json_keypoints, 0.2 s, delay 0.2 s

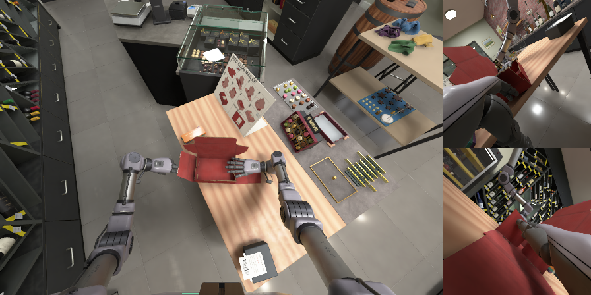R 450 -95 868, 10 64 -76, -7 77 64, 30, tips 56 104 74, 30 145 95, 5 153 102, -20 145 97, -44 122 85. L 426 266 926, 3 -23 -97, -7 97 -23, 96, tips 15 10 124, 26 -103 125, 5 -103 125, -11 -40 66, -27 -38 60. Base. Head 0 66. Camera 220 0 1729, 41 0 -91, 0 -100 0
{"right": {"points": [438.3, -172.0, 959.1, 452.0, -114.2, 851.9, 448.4, -75.8, 883.8], "thumb": [55.5, 104.0, 74.4], "index": [30.5, 144.6, 95.5], "middle": [5.0, 153.4, 102.0], "ring": [-20.1, 144.9, 97.4], "little": [-44.2, 121.8, 85.5]}, "left": {"points": [423.1, 294.1, 1042.4, 422.7, 322.5, 912.2, 430.3, 210.0, 939.2], "thumb": [15.4, 10.3, 123.7], "index": [25.7, -102.9, 125.1], "middle": [5.0, -102.8, 125.4], "ring": [-11.3, -40.1, 65.8], "little": [-27.0, -37.5, 60.1]}, "base": [0.0, 0.0, 0.000], "head": [0.001, 1.153]}

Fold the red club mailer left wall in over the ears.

{"right": {"points": [434.1, -170.4, 949.4, 443.5, -114.6, 841.1, 441.9, -78.0, 869.7], "thumb": [53.8, 104.6, 74.4], "index": [29.4, 138.5, 102.1], "ring": [-20.2, 144.6, 96.9], "little": [-40.6, 106.9, 98.7]}, "left": {"points": [401.4, 304.8, 1062.4, 431.8, 304.2, 938.4, 424.9, 222.2, 967.9], "thumb": [15.2, -7.1, 124.5], "index": [24.0, -85.9, 125.5], "middle": [5.0, -86.4, 125.2], "ring": [-11.2, -40.1, 65.7], "little": [-26.9, -37.5, 60.0]}, "base": [-0.1, -0.2, 0.000], "head": [-0.001, 1.153]}
